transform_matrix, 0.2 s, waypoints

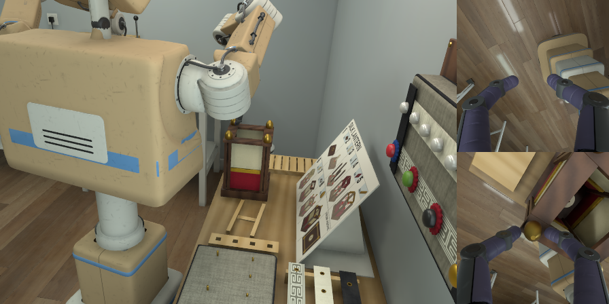R 472 -135 227, -1 0 -100, -71 -70 1, 29, tips 0 -23 146, 0 23 147. L 360 249 284, 0 1 -100, -19 -98 -1, 37, tips 0 27 146, 0 -26 146. Base. Camera -631 -545 668, 84 33 -43, 38 -93 3
right matrix: 0.704 -0.710 -0.006 0.472 -0.710 -0.704 -0.001 -0.135 -0.004 0.005 -1.000 0.227; gripper: 0.029; thumb: 0.000 -0.023 0.146; index: 0.000 0.023 0.147
left matrix: 0.981 -0.193 -0.004 0.360 -0.192 -0.981 0.006 0.249 -0.005 -0.005 -1.000 0.284; gripper: 0.037; thumb: 0.000 0.027 0.146; index: 0.000 -0.026 0.146
base: 0.000 0.000 0.000

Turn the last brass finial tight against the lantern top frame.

right matrix: 0.968 -0.253 -0.006 0.472 -0.253 -0.968 -0.005 -0.136 -0.004 0.006 -1.000 0.228; gripper: 0.020; thumb: 0.000 -0.018 0.146; index: 0.000 0.017 0.147
left matrix: 0.981 -0.193 -0.005 0.360 -0.192 -0.981 0.006 0.249 -0.006 -0.005 -1.000 0.284
base: 0.000 0.000 0.001
